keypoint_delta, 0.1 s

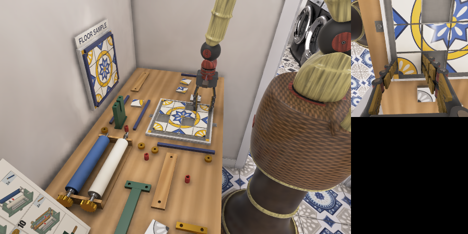R 155 609 868, 0 100 0, -98 0 18, 62. Base. Camera 646, 2 62 79, 100 -3 0

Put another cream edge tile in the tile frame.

R499490501505501500496501502 B500500500
